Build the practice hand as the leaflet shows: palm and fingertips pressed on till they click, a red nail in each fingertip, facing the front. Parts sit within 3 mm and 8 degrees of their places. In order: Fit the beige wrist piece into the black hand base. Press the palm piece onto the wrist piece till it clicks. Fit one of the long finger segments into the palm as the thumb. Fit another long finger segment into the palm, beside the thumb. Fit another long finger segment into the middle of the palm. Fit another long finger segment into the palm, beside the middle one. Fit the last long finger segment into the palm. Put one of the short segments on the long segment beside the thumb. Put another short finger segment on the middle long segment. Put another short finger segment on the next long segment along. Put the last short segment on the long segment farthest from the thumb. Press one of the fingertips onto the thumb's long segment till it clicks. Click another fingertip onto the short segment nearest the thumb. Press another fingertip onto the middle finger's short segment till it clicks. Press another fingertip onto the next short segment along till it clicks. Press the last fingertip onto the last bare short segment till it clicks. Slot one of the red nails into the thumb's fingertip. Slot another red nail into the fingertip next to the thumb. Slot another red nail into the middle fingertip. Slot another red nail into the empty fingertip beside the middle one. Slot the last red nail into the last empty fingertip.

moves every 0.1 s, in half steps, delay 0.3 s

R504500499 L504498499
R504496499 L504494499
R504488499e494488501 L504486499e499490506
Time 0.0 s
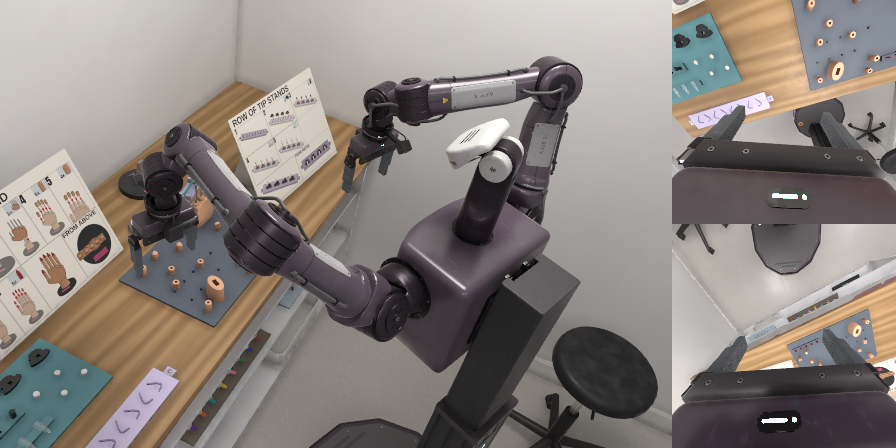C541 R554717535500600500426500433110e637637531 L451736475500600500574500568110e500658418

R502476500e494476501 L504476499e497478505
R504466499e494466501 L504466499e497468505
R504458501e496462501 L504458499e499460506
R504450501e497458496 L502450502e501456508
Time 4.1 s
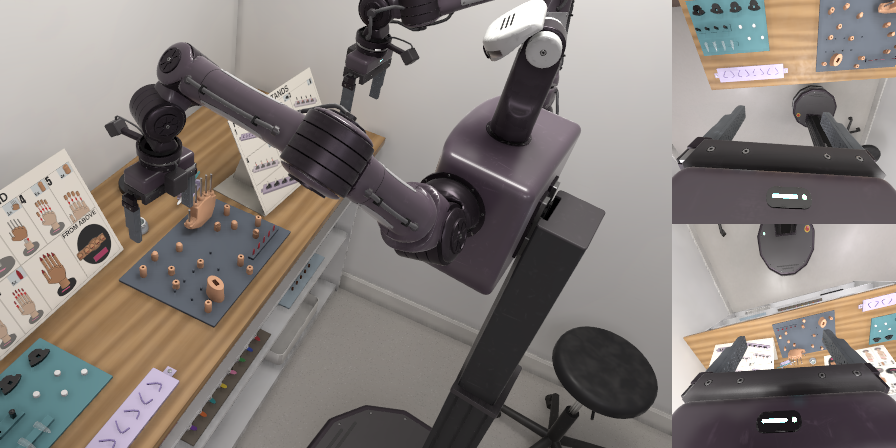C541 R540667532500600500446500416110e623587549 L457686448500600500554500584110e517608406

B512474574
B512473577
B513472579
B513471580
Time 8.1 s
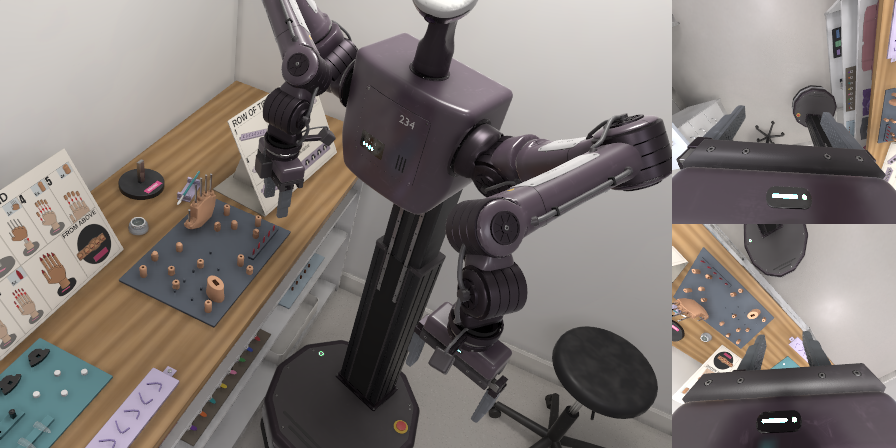C541 R503703485500600500541500409053e483599553 L570686378500600500429500570110e626608430

R487616529498544500500e431602466
R486616531498544500500e434612476
R484614532500546500500e444614486
R484612532500546500500e448628504
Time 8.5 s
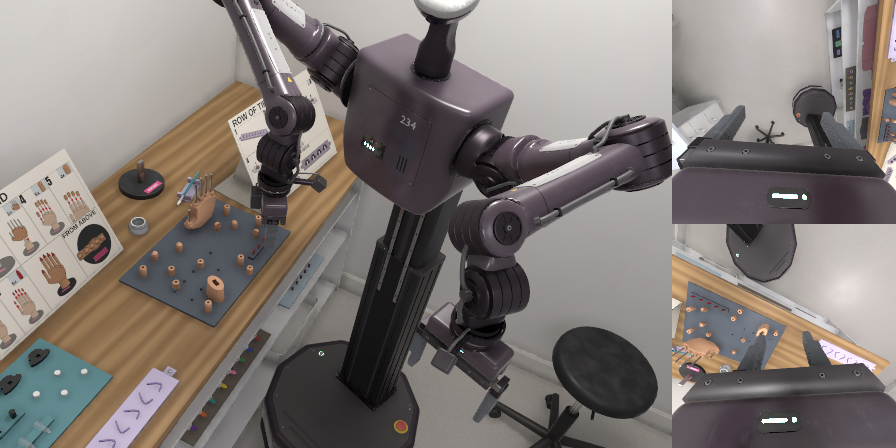C541 R502729491500600500507500400053e472612544 L571686378500600500429500570110e626608430

R480614534498544500500e453642531
R473608538498544502500e468622545
R463598542500542502500e481602552
R455572541498536500500e490568565
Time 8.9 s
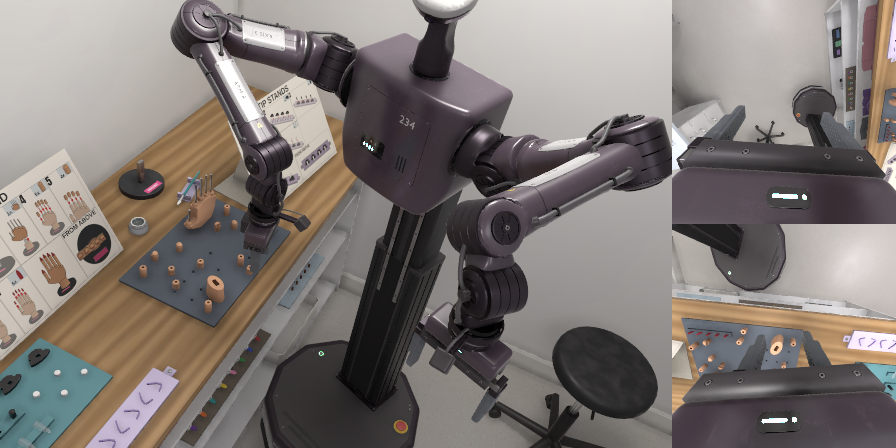C541 R498755497501600501472501404053e458639541 L570686378500600500429500570110e626608430

R447540541498532500500e494542576
R438506536500530500500e498514574
R433486531500530500500
R441490521498524500500
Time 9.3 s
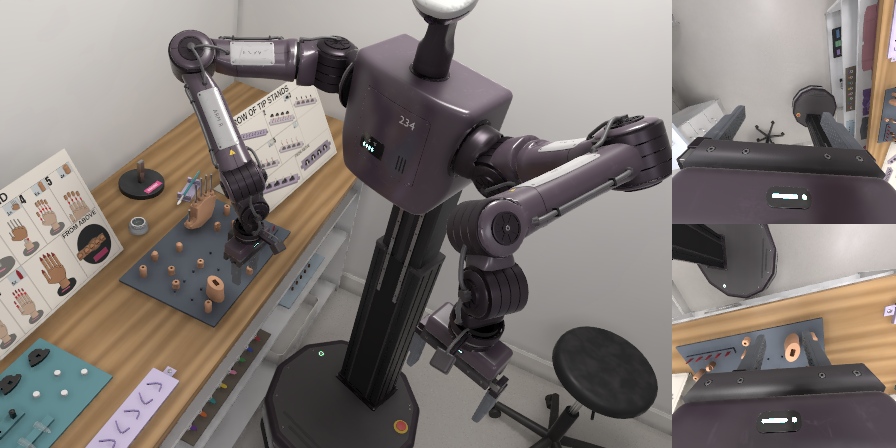C541 R489774506500600500444500417053e453662553 L570686378500600500429500570110e626608430

R456508516500518500500
R471532509500514500500
R484550503500510500500
R494550503
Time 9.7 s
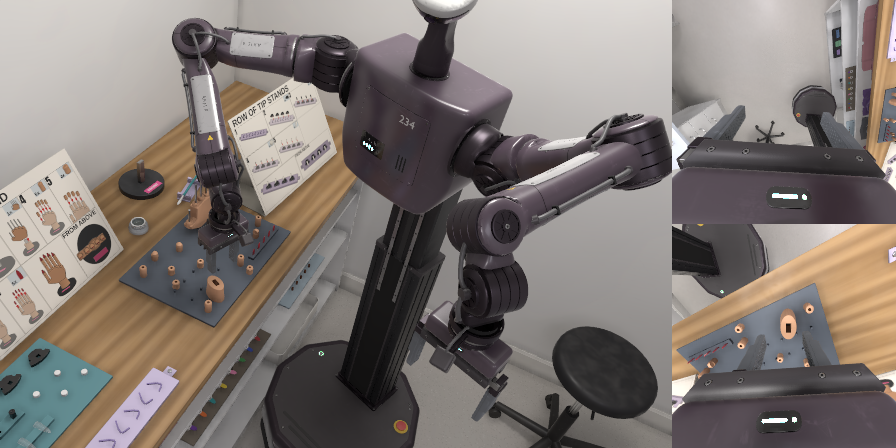C541 R475774512500600500428500430053e453663569 L570686378500600500429500570110e626608430

R500538502500502502500
R500524502
R502514502
hold
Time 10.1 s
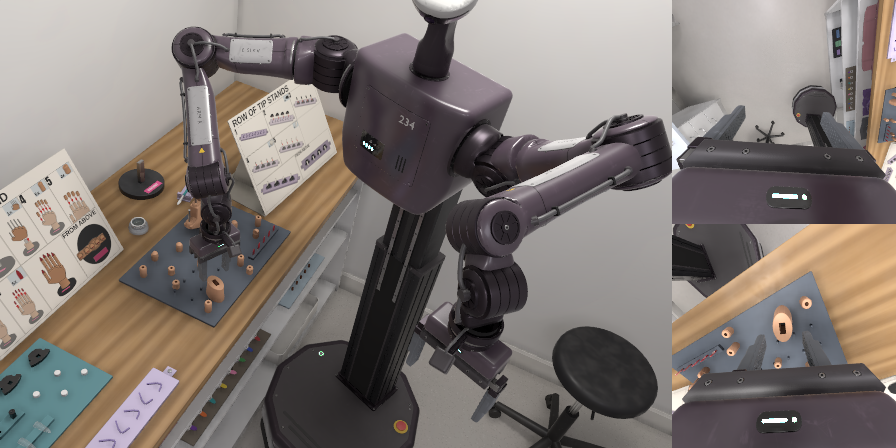C541 R472783512501600500424501435053e453667568 L570686378500600500429500570110e626608430

R500500502
hold
hold
hold
hold
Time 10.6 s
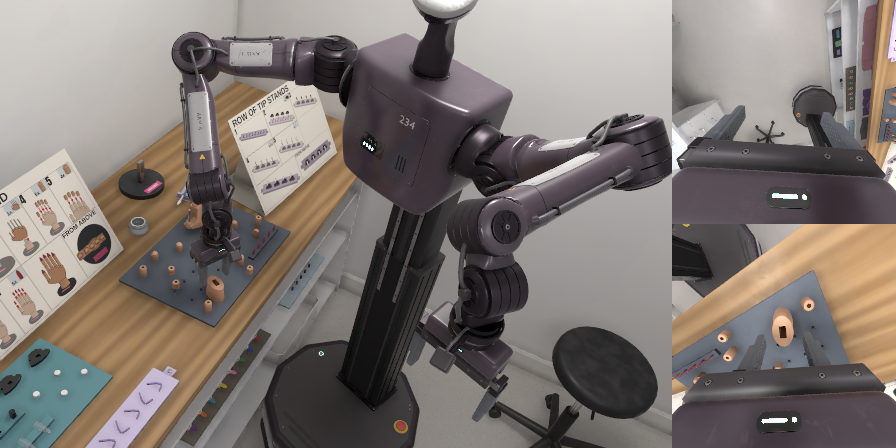C541 R472787512500600500424500435053e453669566 L570686378500600500429500570110e626608430

R503498504
hold
R501498504
hold
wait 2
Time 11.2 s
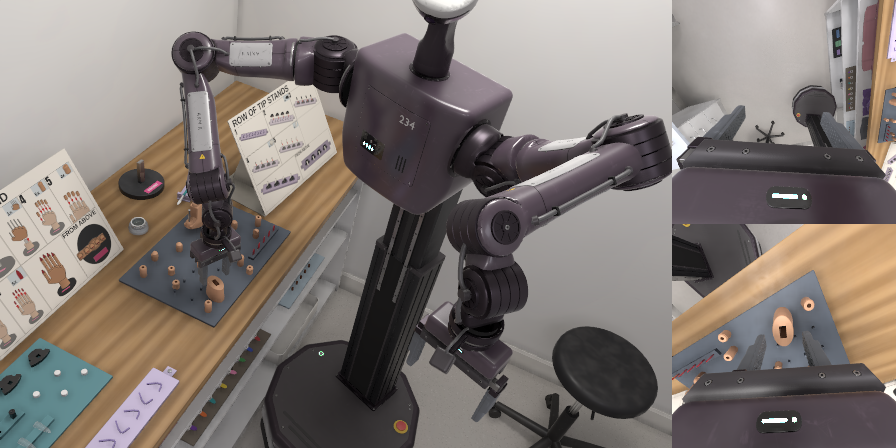C541 R472787512500600500424500435053e453669566 L570686378500600500429500570110e626608430

R504512499498498498500
R507524497
R506534499500498500500e504530489
R502538502e506534491
R502532502
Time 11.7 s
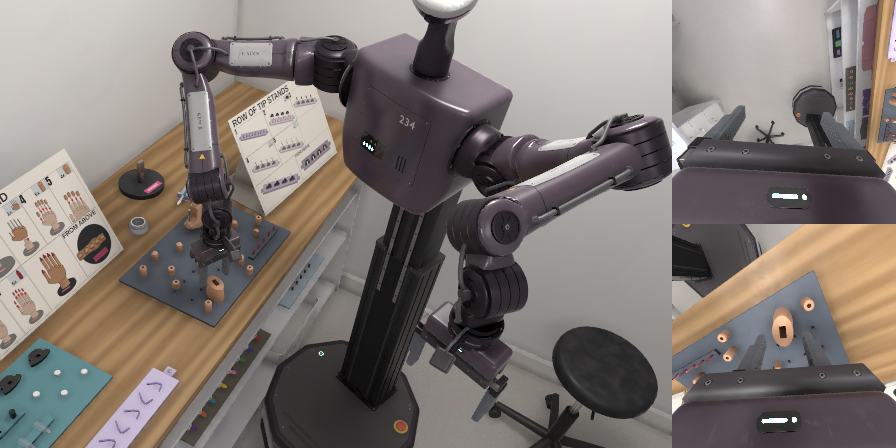C541 R472787512500600500424500435053e454669566 L570686378500600500429500570110e626608430

R500524502
R501516504
R502510502
hold
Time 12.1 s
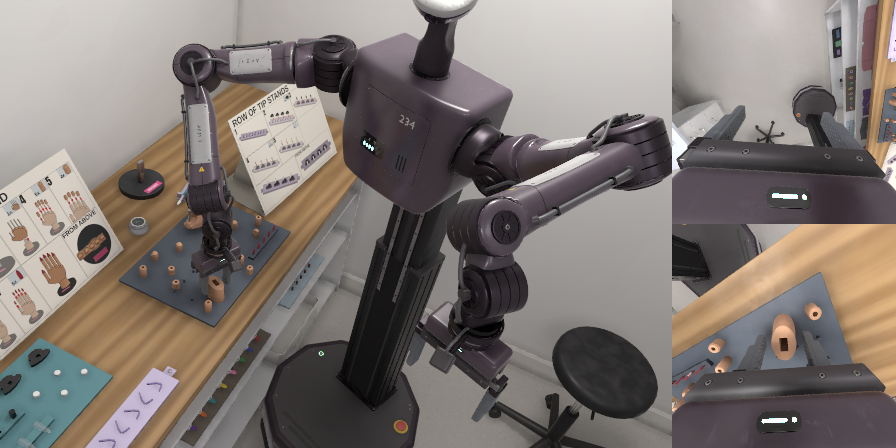C541 R473795512500600500425500434053e455675564 L570686378500600500429500570110e626608430

R500500502
R500498502500500500460
R500498502500500500460
R500500502500500500460
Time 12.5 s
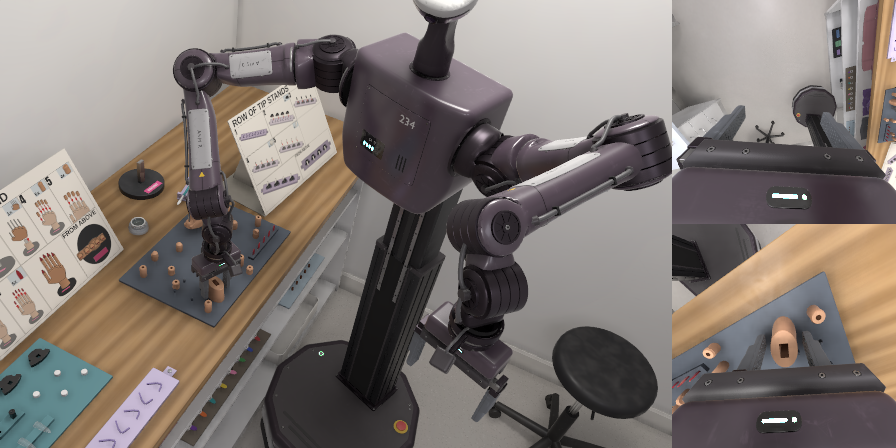C541 R473798512500600500425500434053e455677563 L570686378500600500429500570110e626608430

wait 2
R500498502498500500460
hold
R500498502500500500500
hold
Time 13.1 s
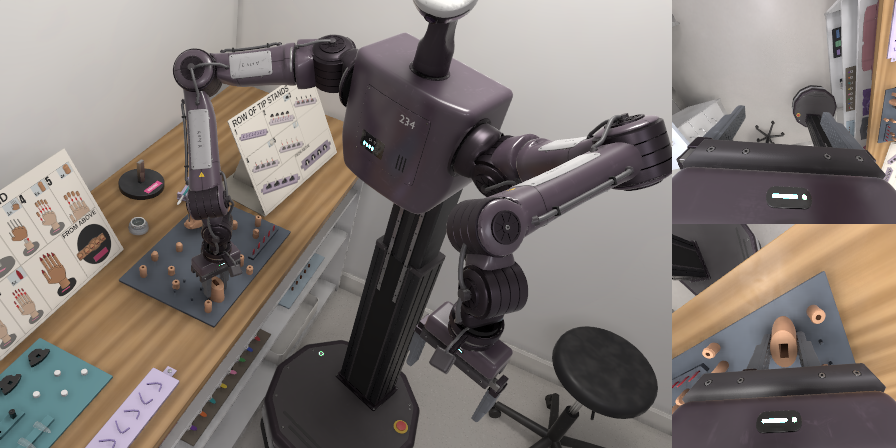C541 R473798512500600500425500434035e455677563 L570686378500600500429500570110e626608430

hold
hold
hold
R502482502
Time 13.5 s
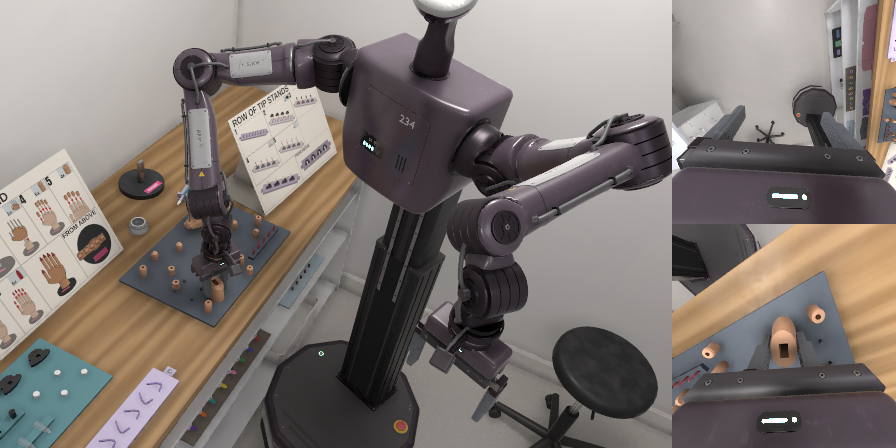C541 R473798512500600500425500434034e455677563 L570686378500600500429500570110e626608430

R499464504
R483454519500504500500
R464450535500508500500
R443452555500518500500
R427458575500530500500
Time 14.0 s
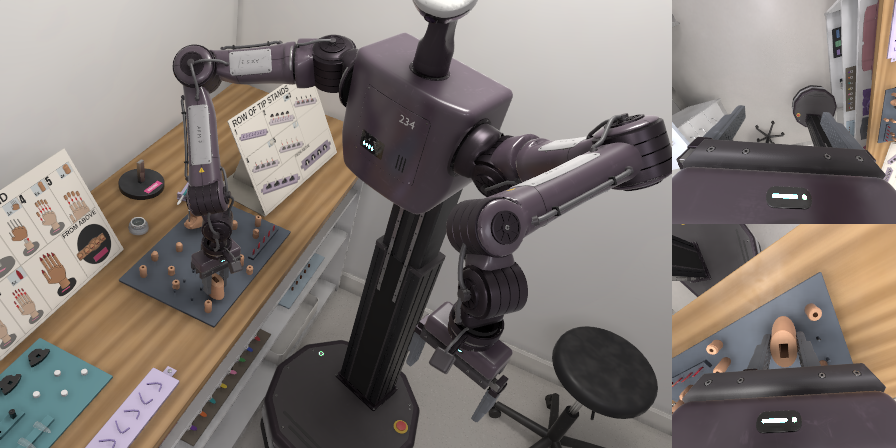C541 R473794512500600499425500434034e454674565 L570686378500600500429500570110e626608430

R420466584500536498500
R421472586500536500500
R421476588500536500500
R423478590502538500500
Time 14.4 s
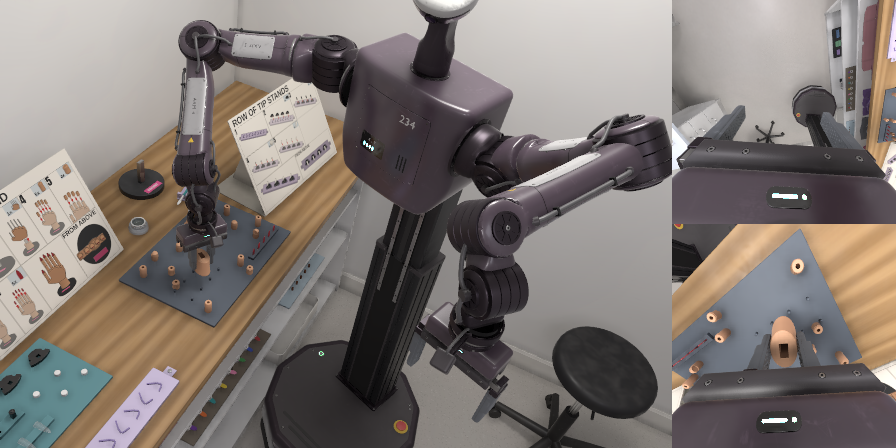C541 R463785521500600499418500443034e456667582 L571686378500600500429500570110e626608430

R426480593502538500500
R430480595500538500500
R433482600500538502500
R438482601500536502500
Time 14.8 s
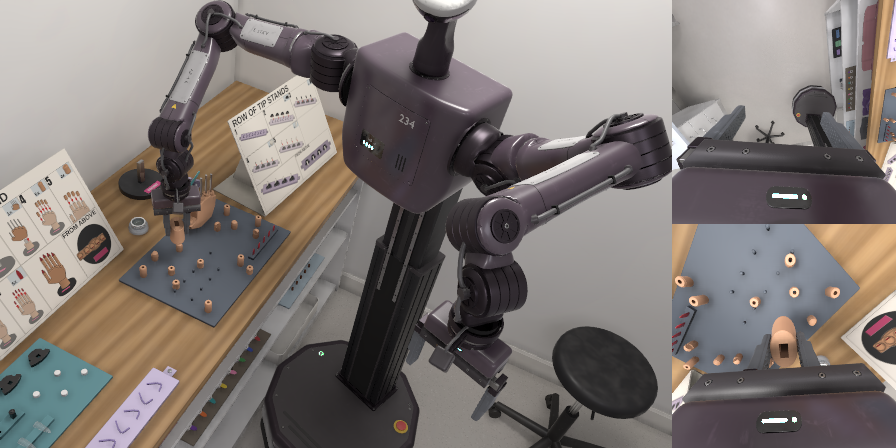C541 R443779543501600499404501472034e463663599 L570686378500600500429500570110e626608430

R442482604500536500500
R445480606502538500500
R449482607502538500500
R451484607500536502500
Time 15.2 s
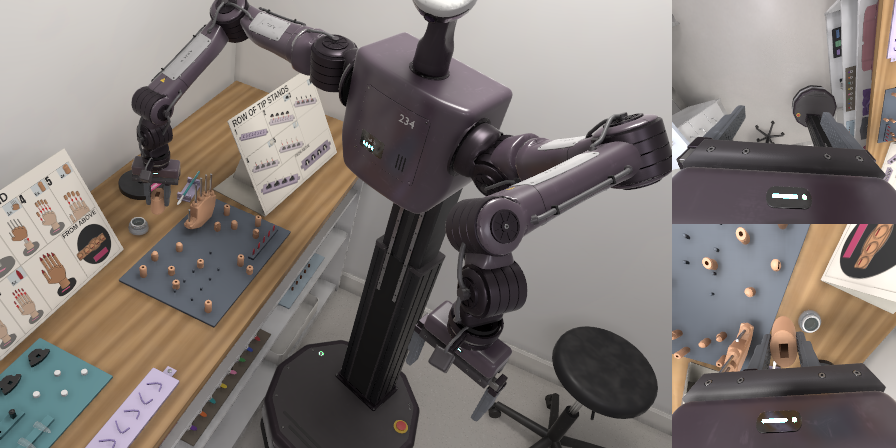C541 R427775565500600499400500501034e469662609 L570686378500600500429500570110e626608430

R455488606500534502500
R460492601502532500500
R468496587502524500500
R478502567500514502500
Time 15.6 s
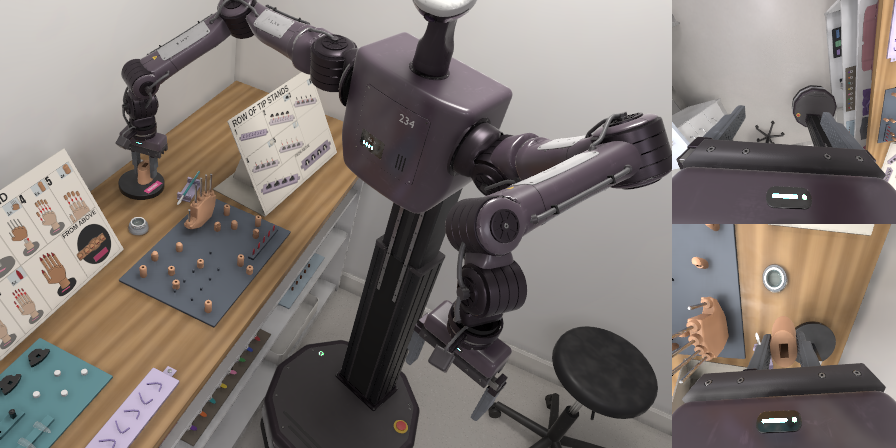C541 R415771589500600499404501529034e473661613 L570686378500600500429500570110e626608430

R486510543500506502500
R495516527
R498516511
R503512504
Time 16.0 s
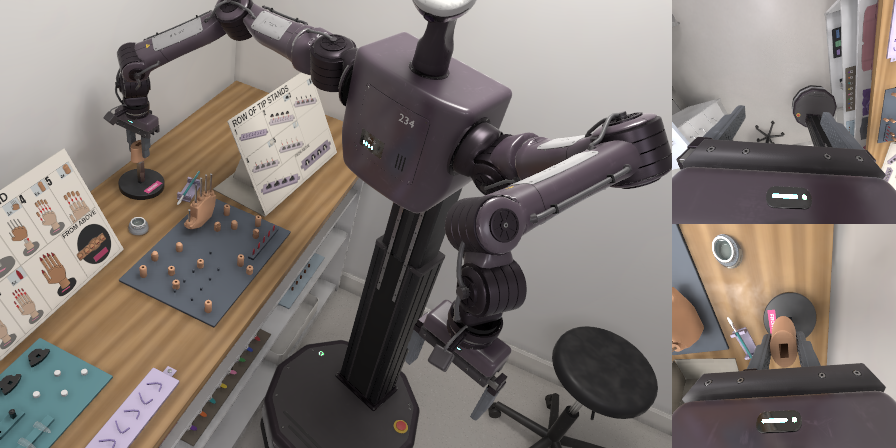C541 R407771608501600499412501547034e471662611 L570685379500600500429500570110e626608430

hold
hold
R502498500
hold
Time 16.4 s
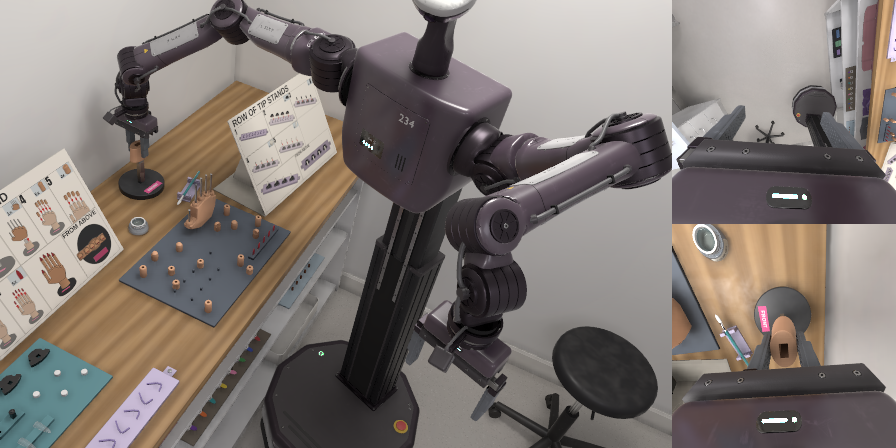C541 R406775612501600499412501547034e469664608 L570686378500600500429500570110e626608430

hold
R506504497
R507510495
R506508497
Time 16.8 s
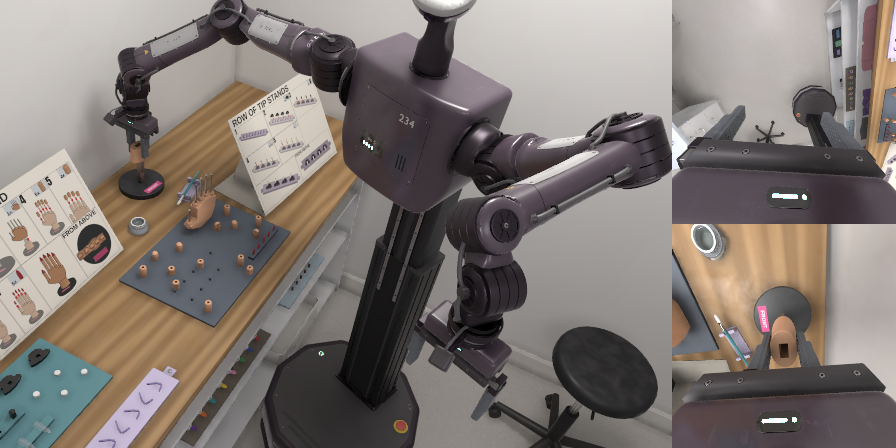C541 R406775612500600499412501547034e469664608 L570685379500600500429500570110e626608430

R504506499
R504504501
R504504501
R502506500
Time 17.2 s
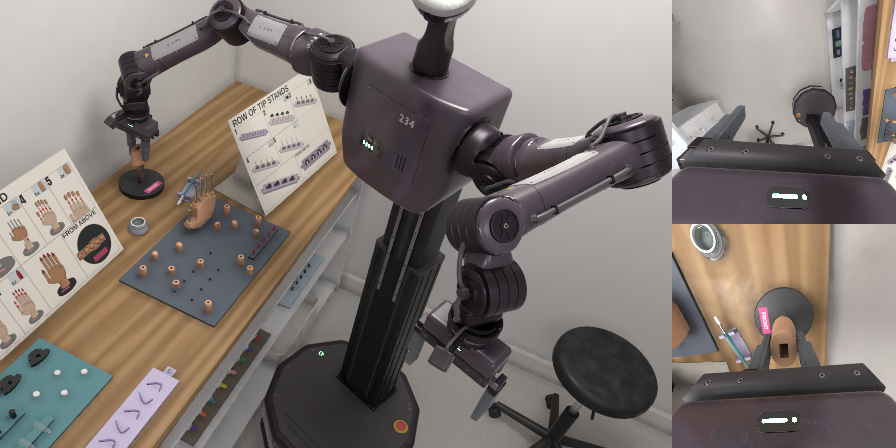C541 R406777611500600499412501547034e468664607 L570686378500600500429500570110e626608430

R502508500
hold
hold
hold
